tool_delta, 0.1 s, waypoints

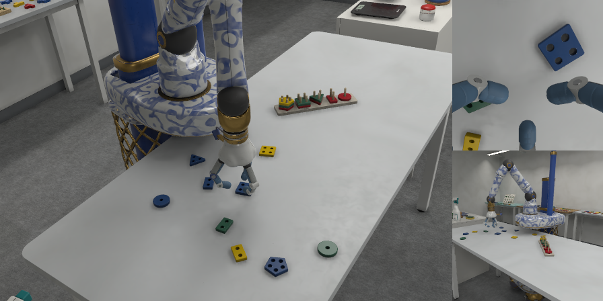R -23 770 942, 0 100 1, 100 0 7, 41, tips 0 -29 132, 25 15 132, -25 14 132. Base. Camera 833, -4 57 82, 100 7 0

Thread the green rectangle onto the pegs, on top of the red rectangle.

R436459530500499508500t500502499i500499500m501499499 B500499500
